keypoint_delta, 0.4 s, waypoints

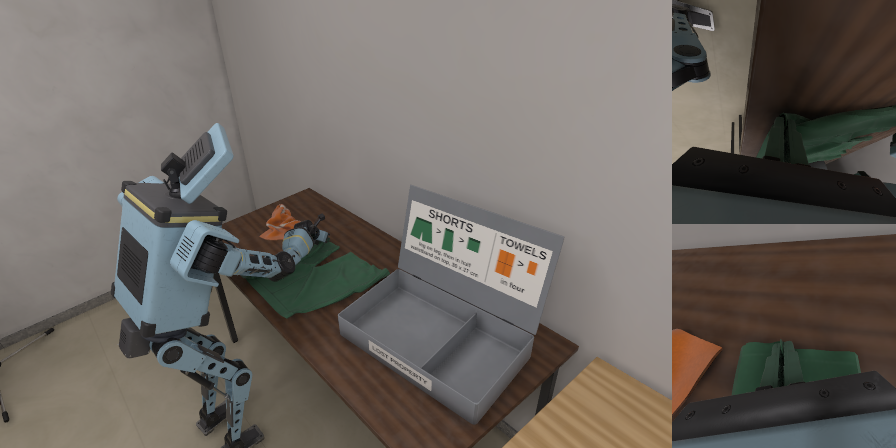R -162 1247 1857, 39 70 59, 83 0 -55, 4. L -519 1231 1607, 56 82 -13, 67 -35 66, 4. Base. Camera 1267, -5 53 85, 100 9 0

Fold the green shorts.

R502458497496500503504500498 L504471499502498504496501498 B500500500
